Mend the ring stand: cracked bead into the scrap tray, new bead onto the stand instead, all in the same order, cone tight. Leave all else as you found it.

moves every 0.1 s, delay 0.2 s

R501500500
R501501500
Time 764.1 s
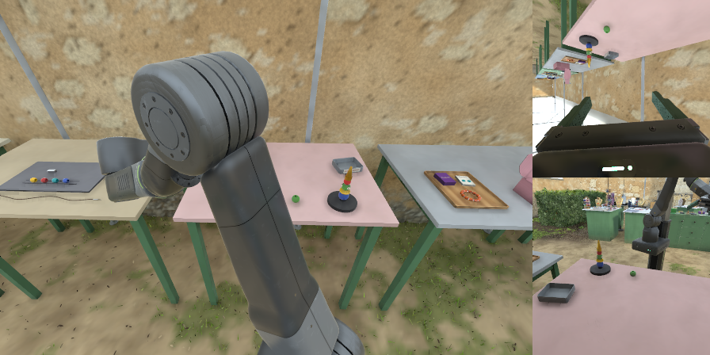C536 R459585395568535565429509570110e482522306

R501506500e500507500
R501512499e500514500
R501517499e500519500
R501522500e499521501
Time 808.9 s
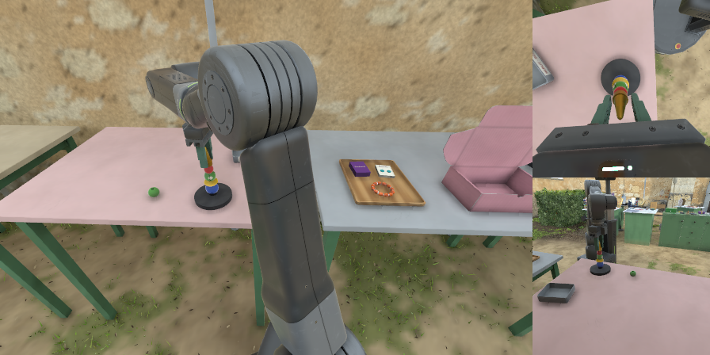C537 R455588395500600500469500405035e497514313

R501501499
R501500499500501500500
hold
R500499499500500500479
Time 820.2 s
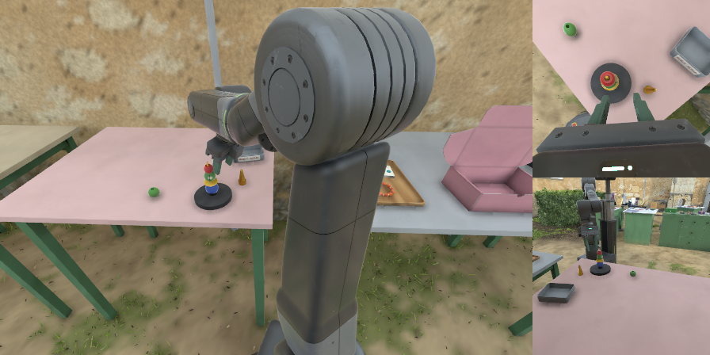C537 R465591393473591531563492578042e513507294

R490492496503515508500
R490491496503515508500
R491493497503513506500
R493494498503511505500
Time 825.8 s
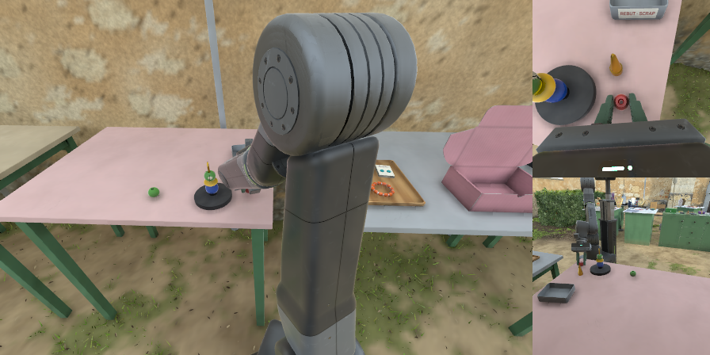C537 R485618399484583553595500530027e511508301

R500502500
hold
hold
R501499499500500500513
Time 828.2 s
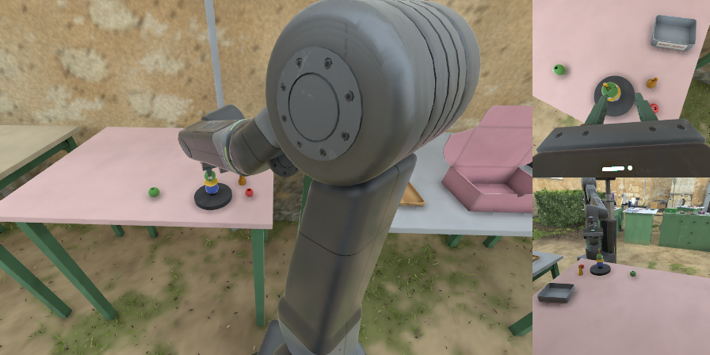C537 R461593392474583549589500546049e515506289

R495500498500498500500
R498500499
hold
hold
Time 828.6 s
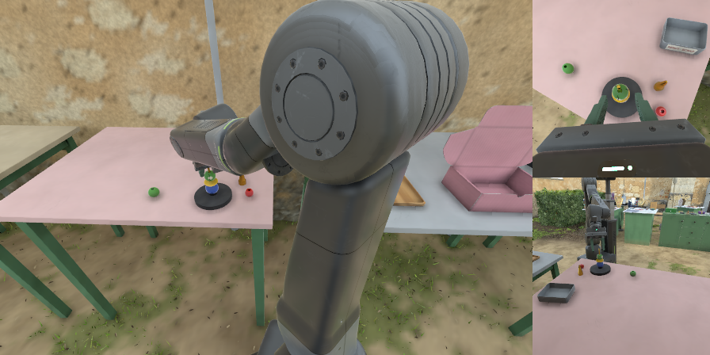C537 R458593391473583549587500549049e514506289

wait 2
R500502501
R499504502
R498509505
R497513507
R496514508
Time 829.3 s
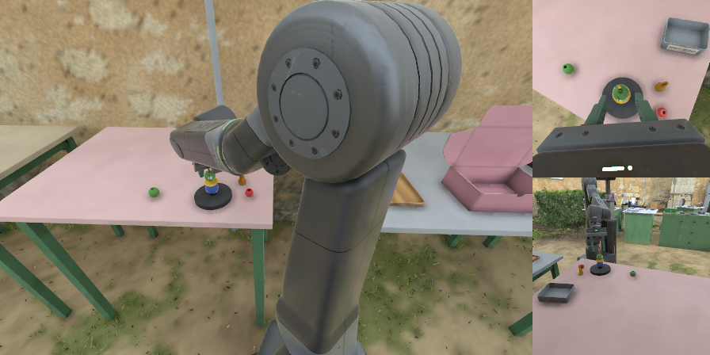C537 R457595392472583549587500549049e513506291

R496513508
R497510506500499500500
R498506503
R500502501500500500500
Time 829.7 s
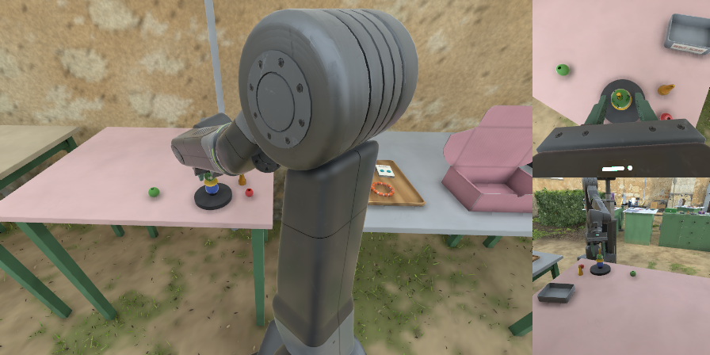C537 R455601396472583548587500549049e509508296

hold
hold
R501499499500500500481
hold
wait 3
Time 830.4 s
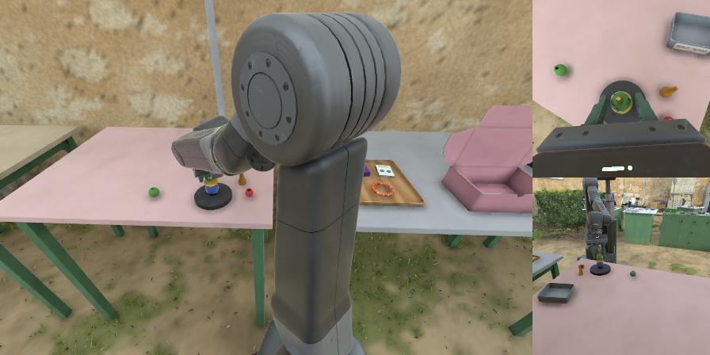C537 R455602396472583548587500550049e508508297

hold
hold
R501500500500500500495
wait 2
R501494500
R501487500
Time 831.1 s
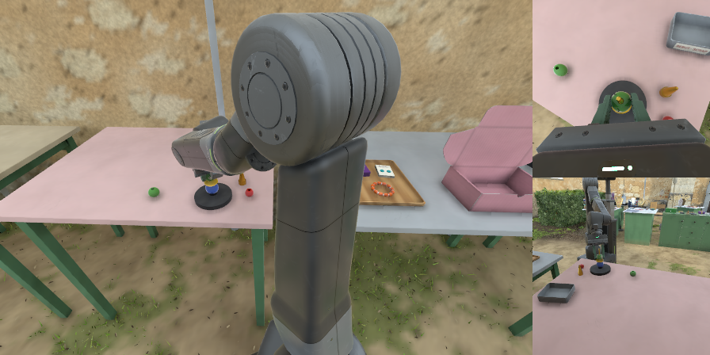C537 R455602396472583548587500550034e508508297

R501475499
R501466500
R501461500
R501461500
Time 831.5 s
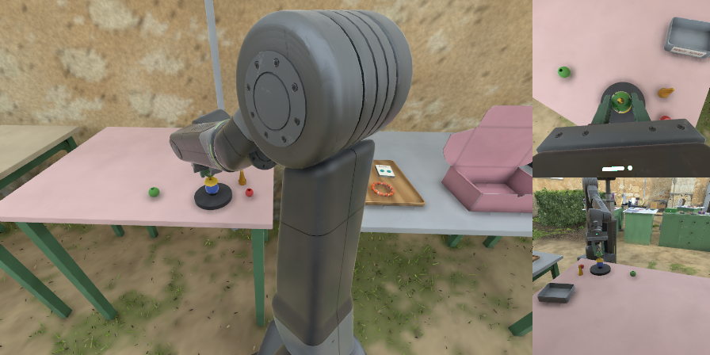C537 R455594396472583548587500550034e511507293

R503467505500501500500
R506476512500502500500
R512493524500504500500
R517508535500505500500
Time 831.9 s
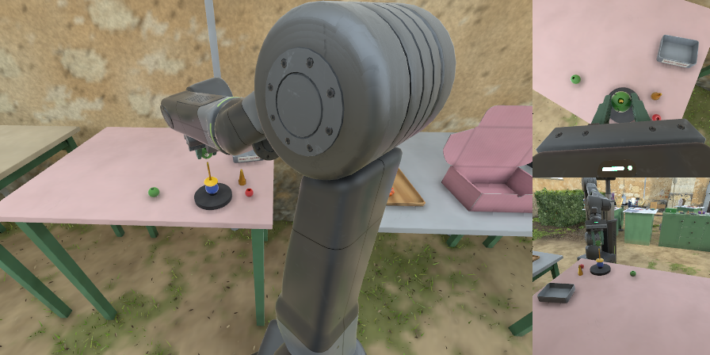C537 R456579398473583548587500549034e513506291

R519518542501506500500
R520521544501507500500
R521522545500507500500
R522522544500506500500
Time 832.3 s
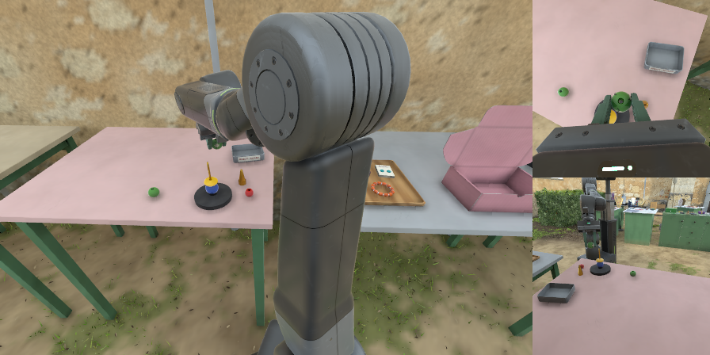C537 R463583414477583550591500542034e508509304

R522522543501506500500
R521521543501507500500
R520520542501507500500
R519519540501506500500
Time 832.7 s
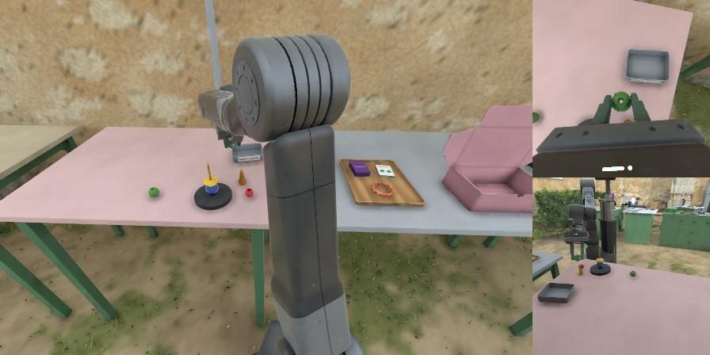C537 R472593433482583552594500533034e503515320

R517516534501505500500
R514513527500504500500
R510508518500503500500
R506505510501502500500
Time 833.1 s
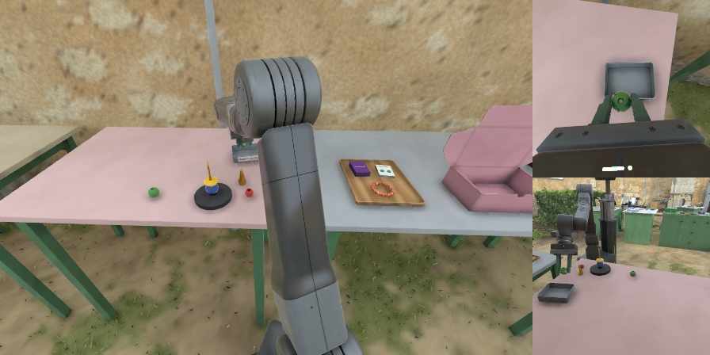C537 R480602450486583554597500525034e502522334

hold
R501499500
hold
hold
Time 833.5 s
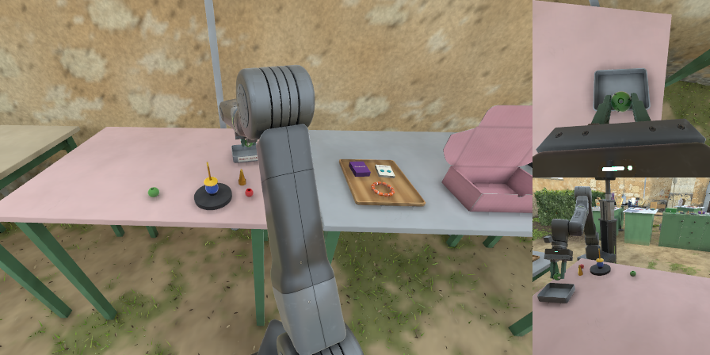C537 R482604454488583554598500522034e502524336

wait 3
R500498498
hold
R500498498
hold
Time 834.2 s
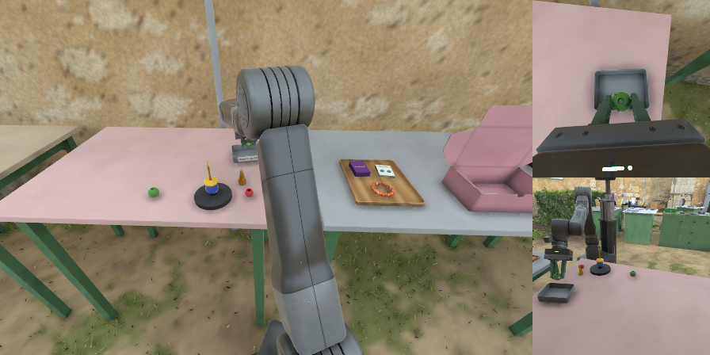C537 R482604454488583554598500522034e502524336

hold
R499502502
R498506507
R497513513
R496517517
R497519516
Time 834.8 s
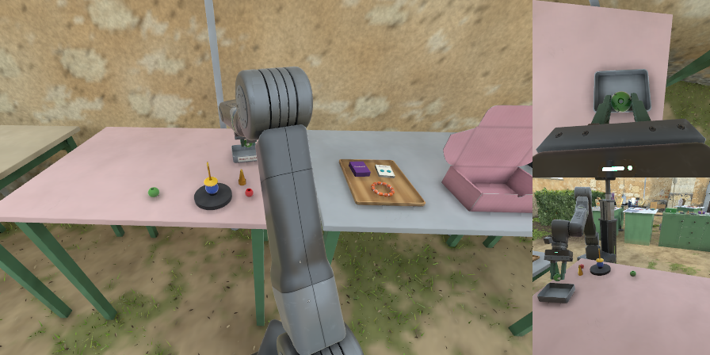C537 R481606457488583554597500522034e501526340

R498518511
R499516505
R500515500
R501511499
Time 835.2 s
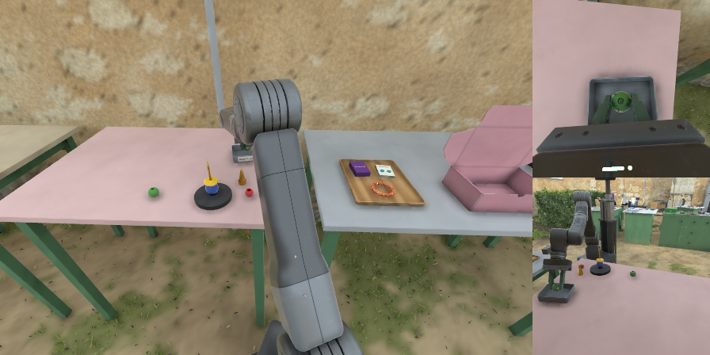C537 R480615463488583554597500522034e499532346

R500506499
hold
hold
R501499499
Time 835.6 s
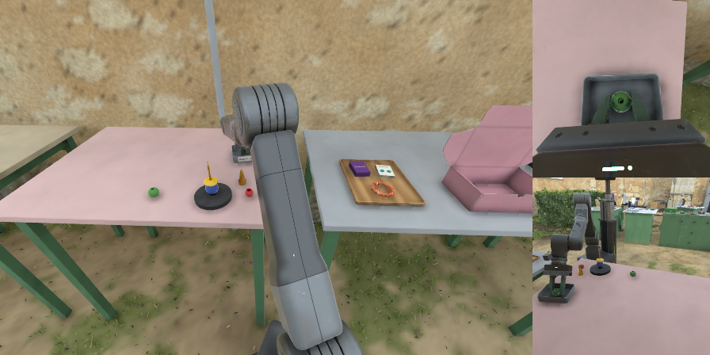C537 R479619463488583554598500522034e498533348

hold
hold
hold
R500499499500500500513
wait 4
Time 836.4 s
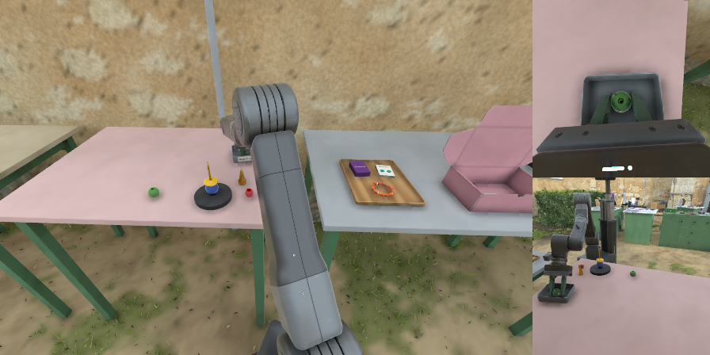C537 R479619463488583554597500522047e498533348

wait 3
R501492498
R501485497
R498475494
R493468490500499500503
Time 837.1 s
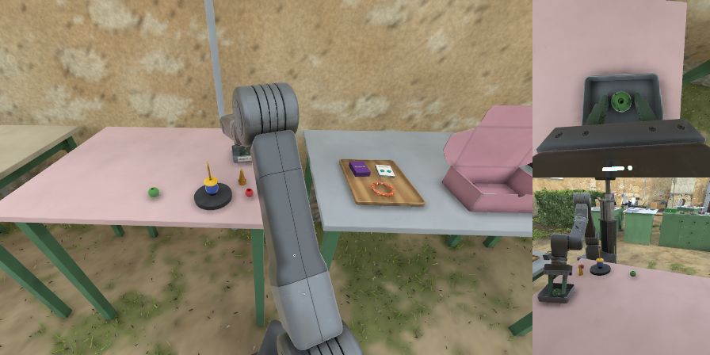C537 R480617463488583554597500522047e499532346

R484466482500496500500
R475471474500494501500
R468475469501493501500
R465477466501492500500
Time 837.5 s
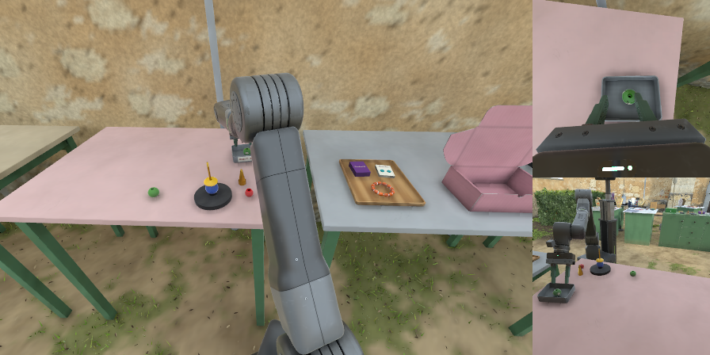C537 R472603456484583554596500527050e498525338

R463478466501492500500
R463479466500492501500
R464480465500492501500
R464482465501491501500
